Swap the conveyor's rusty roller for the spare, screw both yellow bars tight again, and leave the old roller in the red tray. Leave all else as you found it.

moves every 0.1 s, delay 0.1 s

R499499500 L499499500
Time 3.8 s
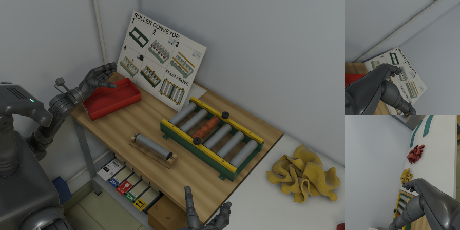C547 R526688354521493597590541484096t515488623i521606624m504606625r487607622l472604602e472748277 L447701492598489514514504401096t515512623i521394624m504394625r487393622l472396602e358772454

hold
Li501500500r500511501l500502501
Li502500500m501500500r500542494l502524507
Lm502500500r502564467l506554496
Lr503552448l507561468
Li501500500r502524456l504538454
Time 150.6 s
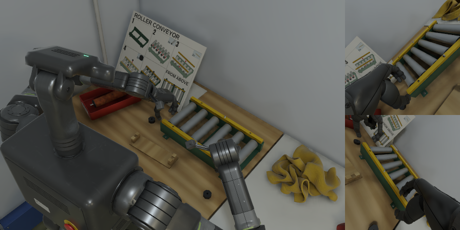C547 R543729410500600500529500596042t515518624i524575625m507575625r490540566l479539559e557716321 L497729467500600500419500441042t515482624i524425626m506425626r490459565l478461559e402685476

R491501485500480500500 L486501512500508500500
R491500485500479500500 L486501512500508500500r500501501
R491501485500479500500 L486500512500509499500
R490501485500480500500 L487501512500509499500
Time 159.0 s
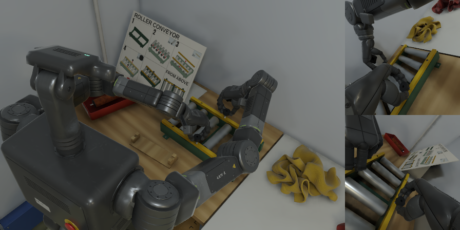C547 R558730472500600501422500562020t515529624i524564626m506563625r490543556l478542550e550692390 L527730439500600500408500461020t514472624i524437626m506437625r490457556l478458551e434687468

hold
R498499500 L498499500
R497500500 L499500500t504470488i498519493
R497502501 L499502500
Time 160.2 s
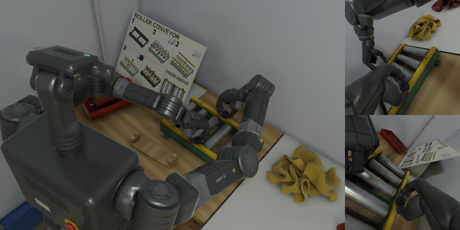C547 R557733473500600500430500572020t514529624i523564625m506563625r490543556l478542550e551695388 L527733440501600500408500461020t515472624i525437626m505437625r490457556l478458551e434688468

R498500498500555500500e500536469
R498500498500559500500
R498500498500561500500
R498500498500561500500
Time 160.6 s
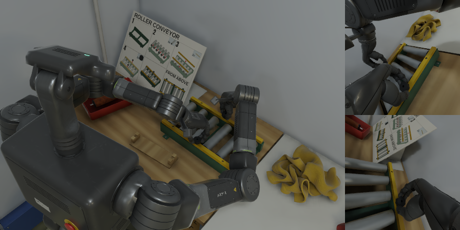C547 R557733472500600500503500600020t514529624i523564625m506563625r490543556l478542550e551710375 L527733440501600500408500461020t515472624i525437626m505437625r490457556l478458551e434688468

R498500499500562500500
R497500499499564500500
R497500499499564500500e472501533
R497499499499558499500
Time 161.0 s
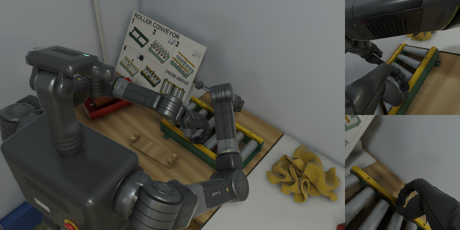C547 R557733472499600500567500574020t514529624i523564626m506563625r490543556l478542550e546713378 L527733440500600500408500461020t515472624i525437626m505437625r490457556l478458551e434688468

R497499499499537499500
R497499499499517499500
hold
hold
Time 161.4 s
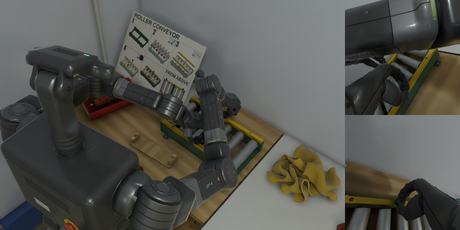C547 R557733472501600500592499538020t514529624i523564626m506563625r490543556l478542550e538712388 L527733440501600500408500461020t515472624i525437626m505437625r490457556l478458551e434688468

R498499499t504526490i498483494m500489495 L498500499
R499499499500496501500t502512497i499492498m500495498 L498499499500503500500t504473490i496518493m501510496
R499499499500480501500t500499500i499500500m499500500 L498499499500519501500t503477492i496516494m501508497
R499500499500463500500i499501500m500501500e522503476 L498500499500537501500t503481494i497515495m501507498e487486510
R499500499500453500500t500499500i500502500m500502500 L498500499500548501500t502483495i498514496m500506498
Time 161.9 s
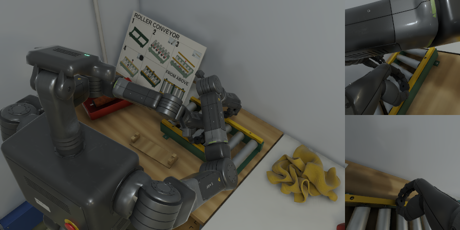C547 R557733472500600500589500545022t514528624i524565626m506564625r490543556l478542550e539712386 L527733440500600500405500468020t516472624i524436626m506437625r490457556l478458551e433688468

R499499499500452500500t499499500i500502500m500502500 L498500499500549500500t502484496i498513496
R499499499500453500500t499496500i500503500m500504500 L498500499500548499500t501486496i498512496m500505498
R499498499500454500500t500496500i500503499m500505500r500498504l500498504 L498500500499547499500m500505499
R500498499500454500500t501498500i500502499m501504500r500499503l500499503 L498500500499547500500t501484496i498513496
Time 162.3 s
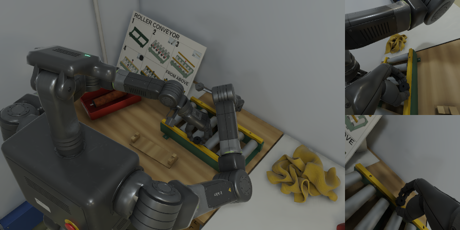C547 R557734472501600500540500592029t514525624i523569626m506568625r490543556l478542551e550711375 L527733440500600501406500535021t516472624i524436626m506436625r490457556l478458551e430684471

R500498500500452501500i500500499m500502500r500498507l501498506 L498500500500549500500t502481494i498515495m500507498
R500499500500448501500i500499500r500500504l501499503 L499500500500553500500t502479493i497516494m500509496
R500499500500444500500t500503500m500497500r500499506l501499505 L499500500500556500500i497516495m500509497
R499498500501444500500t500505500i500501500m500495500r500499504 L499500500499556500500t501480494m500508497e551485468
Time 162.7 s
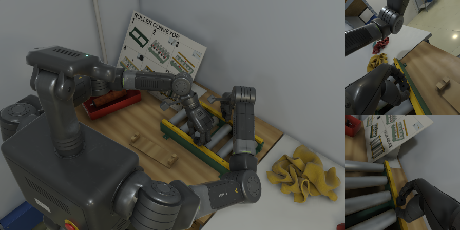C547 R557734472500600499486501599032t515524624i523570625m506571625r490541562l478539556e553707375 L527733440500600500439500579021t516472624i524436626m507437625r490457556l478458551e438686466

R499498501501448500500 L499500500500553500500t501478493
R498498501501458501500t500504500m500501500l500500501 L499499500500543500500t500487497i499509498m500504499
R498498500501475500500t500499500m500499500 L498499500500525500500t500499500i500501500m500501500
R499499499500498500500t501506499i500496500m500496499r500500499 L498500501501502500500t500501500i500499500m500499500
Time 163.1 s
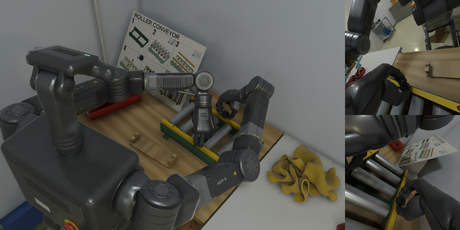C547 R557734472500600500427500569026t515528624i523571625m506567625r490540566l479539559e551695387 L527733440500600499502501600021t517472624i523435626m507437625r490457556l478458551e456681454

R499499499500523499500t502516495i499492499m500490497r500500497l501500497 L498500501501478500500t500501500m500498500e478503521
R499499498499540499500t501513496i499494499m500493497 L498500501501460500500t500502499i499498499m500498499
R497499498500550500500t501513496i499494498m500492497r500500497e504539466 L497499500500449500500t500503499i499498499m500498499
R497499499500556500500t502515495i499492498m499490496r500500497l501501498 L498498499500443500500t500503500i500497500m500497500e449500535
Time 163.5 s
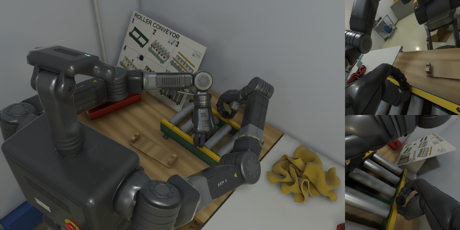C547 R558734472500600500440500580021t515531623i523569625m506566625r490540564l479539557e552700383 L527734440500600500485500599026t517474624i523433626m507434626r490457556l478458551e451682459

R497498499501556500500t503519494i499490498m499488496l501501498 L498498499499444499500t500501501i500498500m500498500e456489529
R498498499501551499500t504523492i499489497m499487495r500500497l500500498e490520492 L498498499500449499500
R498498500501546500500t505526490i499488497m500486495r500500497l500500498 L498498499500453499500t499499500m500499500r500501502l500501503
R498498500500544500500t505527489i499487496m500486494l500500498 L498498498499456499500t499500500r500502506
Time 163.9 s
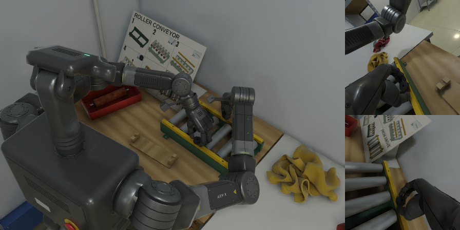C547 R557734472500600500506500600020t514531624i523568625m506565625r490540561l479540555e551710374 L527734440499600501425499566031t517476625i523430626m507431625r490457556l478458551e435679470

R498498500500543500500r500501497l500501498 L498498498499457499500i501500500r500501505l501502506e489498505
R498498501499543499500l500501498 L498499497499458500500t499498500i501502500m500502500r500501508l501502507e493520500
R498499501499548499500 L499500498500452500500t499495500i501506500m500505500e501543492
R498498502499554499500t504525491i498489497m500488495r500501499 L500499500500446499500i500506500m500501500e511541486
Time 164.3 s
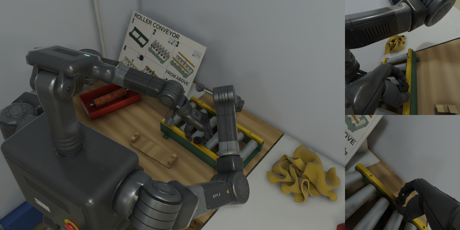C547 R557734472500600500558500581020t514531624i524567625m506564625r490541557l478541552e545714378 L526734439499600500401499516030t516476624i524430626m507430625r490459563l478460557e430677472

R499498501500544499500t502512497i499495499m500494498 L500498500500455499500t500495500i500505500r500500501
R499498501500524499500t501500500i500501500m500501500r500500501l500500501 Lt501493498i499504499m499505498r500500499l500500499
R500499500500494500500t501499500i500502500r500499501 L499499501501505500500t502482494i498509497m499511496r500500497l501500497
R500499500499469500500t501499500i500503500m500502500 L499500501501531500500t502480493i498511496m499512496e487490509
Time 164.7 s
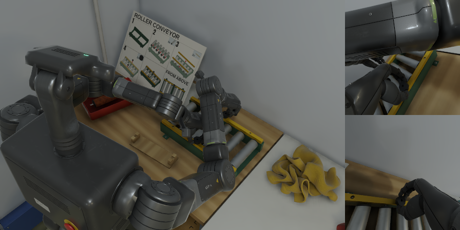C547 R557734472500600500592500540022t513530624i524567625m506565625r490541557l478541552e537713387 L527733439500600499407500463023t515471624i524435626m506432626r490460566l478461560e433688468

R500499499499454500500t501499500i500503500m500502500 L499499501501546501500t502479493i498511496m500511496r500500497l501499497
R500499499500452500500t500499499m500503500 L499499501500549500500t501477492i498512496m500512496r500500497l501500497
R500499499501453500500i501500500 L500498501500547500500t500475490i498514495m500513495
R500499499501454500500i500498500 L499498502499546499500t500473489i498514495r500500497l500500498
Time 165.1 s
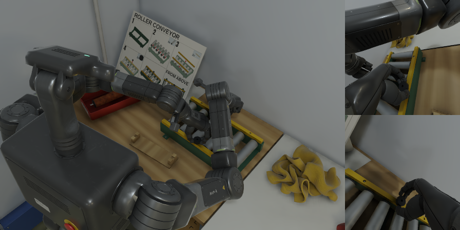C547 R557734472500600499563500578028t515527624i524571625m506568625r490540558l478541552e544714380 L526734439499600501400499509020t517470624i524436625m506434625r490460562l479460556e430684471

R500498499500453500500i500497500 L500498501499547499500l500500498
R500498500500452500500t500498500i499499500r500500502l501499502 L500499501499548499500r500499497l500500498
R500499500500449500500t500498501l501498503 L501499501500552500500
R500500500500445501500t501498501m500499500r500500506l501498506 L501499501500556500500r500499498l500499498
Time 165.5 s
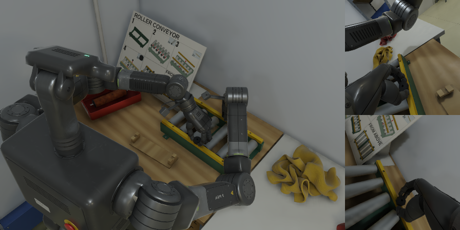C547 R557734472501600500507500600028t514527623i524569625m506569625r490540558l478541553e550711375 L526734440499600500423499564019t517469624i524436625m506434625r490460559l479461553e434686469

R500498500500444501500t501503501i500497500m500495500r500500507l500499506 L501499500499557500500e550489469
R500498501501446501500l500500504 L501498500499555499500t499475490r500499498e552479466
R499498500501453500500t500505500i500501500m500498500 L501498499499548499500t499482494i498510497m500509497r500499499
R498498499501470500500t500502499i500499500m500499499 L501498499500531499500t500495498i500503499m500503499r500500501
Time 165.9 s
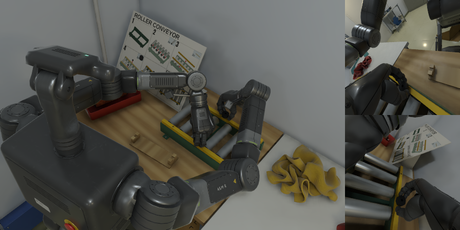C547 R558734472500600500441500581025t515527624i524569625m506566625r490540566l479539559e551701383 L527734440499600500483500599019t517469624i524436625m506434625r490459557l478460551e450683459

R498498498500490499500t501513496i499493498m500494497r500500498l500501498 L500498499500511500500t500501500i500499500m500499500l500500501
R499499498500516500500t502523492i498488497m500488495r500500497l501500497 L500498499500484500500t499501500i500499500
R499499498500535500500t502521493m500489496l501500497 L499498499500465499500t499501500i499499500m500498500e466507530
R498498498500549500500t503524491i498488497m500487495r500500497l501501497 L498499500500452499500t499502500i500498500m500498500
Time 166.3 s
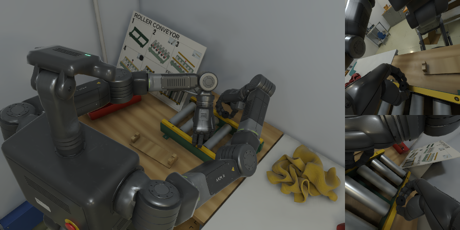C547 R557734472500600500427500568022t515530624i524568625m506565625r490540564l479539558e550696388 L527734440499600500503500600024t518472624i525434625m506432625r490459558l478460552e456681454

R498498499500556499500t504526490i498486496m499485494r500500497l501500497 L498499499500446499500t500502500i500498500m500497500
R498498499500557499500l500500498 L498499499499444499500t500502500i500498500m500498500e455493531
R498498499501552500500t505526490r500500497l500500498 L498498499499448499500m500501500
R498498499501547500500m500486494l500500498 L498498499499452500500i499500500m500501500
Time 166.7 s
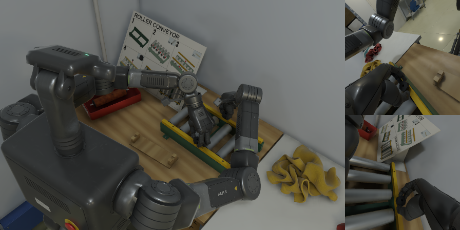C547 R557734472500600499485501599020t514531624i523567625m506565625r491540561l479539554e552708376 L527734440500600501440499580029t517474624i524431625m506430625r490459558l478460552e439682467

R499498500500544500500 L499498498499456500500t499501500r500500502l500500502
R499498500500543499500t504523491i499488496m500488495r499501498l500501498 L499498498500458500500r500501504e489489506
R498498500500541499500t504520493i499489497m500490496r499501498 L498499498500460499500t499502500r500501504l501501505e494510501
R498498500500544499500t504524491i499488497m500489495 L498500498500456500500t499497500i500505500m500505500r500501506l501501506e499532495
